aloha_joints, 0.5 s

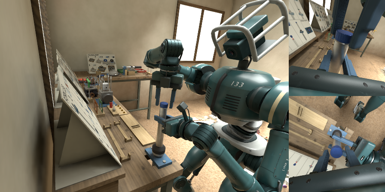R joints 108 16 -82 91 -72 103 -147, 412 -13 264, 0 -1 -100, -72 69 -1, 45. L joints 23 14 -19 120 -101 67 -34, 415 -26 198, 17 -98 -14, -99 -17 0, 30. Torso joints 307. Base. Camera 722 462 488, -40 -86 -33, -91 40 7
[0.399, 0.236, -0.337, 2.087, -1.763, 1.170, -0.600, 0.27, 1.892, 0.273, -1.423, 1.593, -1.254, 1.799, -2.570, 0.41, 0.307, 0.000, 0.000, 0.000]

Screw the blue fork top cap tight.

[0.398, 0.236, -0.337, 2.087, -1.763, 1.170, -0.601, 0.01, 1.940, 0.280, -1.483, 1.595, -1.209, 1.752, -2.077, 0.23, 0.307, 0.000, 0.000, 0.000]
